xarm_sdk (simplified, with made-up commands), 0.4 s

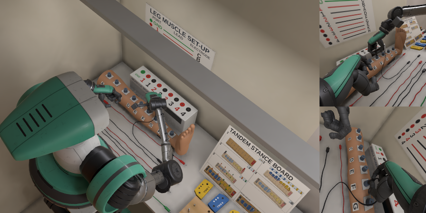R 488 135 966, 5 6 -100, 57 82 8, 1, tips 17 34 107, 19 55 110, 6 45 63, -10 43 56, -22 42 51. L 351 243 997, 5 -51 -86, -91 33 -24, 12, tips 18 -28 107, 17 -66 108, 6 -44 74, -10 -40 66, -21 -39 59. Base. Camera -256 -584 2420, 44 38 -81, 71 -70 6
right.set_servo_cartesian([487.8, 134.7, 965.8, 175.6, 0.1, 145.0])
right.set_gripper_position(6)
right.move_thumb(16.6, 34.1, 106.8)
right.move_index(18.5, 54.8, 110.0)
right.move_middle(6.5, 44.8, 62.8)
right.move_ring(-9.8, 43.3, 55.7)
right.move_little(-22.1, 42.2, 50.6)
left.set_servo_cartesian([351.3, 242.7, 997.3, -164.1, -27.0, -117.0])
left.set_gripper_position(104)
left.move_thumb(17.7, -28.1, 106.6)
left.move_index(17.5, -65.8, 108.0)
left.move_middle(6.5, -43.9, 73.7)
left.move_ring(-10.2, -40.0, 65.9)
left.move_little(-21.1, -39.1, 59.3)
base.move(0.0, 0.0, 0.0)

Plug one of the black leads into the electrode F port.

right.set_servo_cartesian([487.2, 133.8, 962.6, 175.9, 0.0, 144.9])
right.set_gripper_position(4)
right.move_thumb(17.5, 34.2, 104.9)
right.move_index(18.5, 59.8, 106.0)
right.move_middle(6.5, 43.8, 72.0)
right.move_ring(-9.8, 42.1, 60.9)
right.move_little(-20.9, 40.0, 56.8)
left.set_servo_cartesian([351.7, 242.7, 997.7, -164.2, -27.0, -117.0])
left.move_thumb(16.9, -28.5, 106.9)
left.move_index(17.8, -65.2, 107.7)
left.move_middle(6.5, -44.0, 73.0)
left.move_ring(-10.2, -40.0, 66.1)
left.move_little(-21.5, -39.2, 59.2)
base.move(-0.1, 0.0, 0.0)
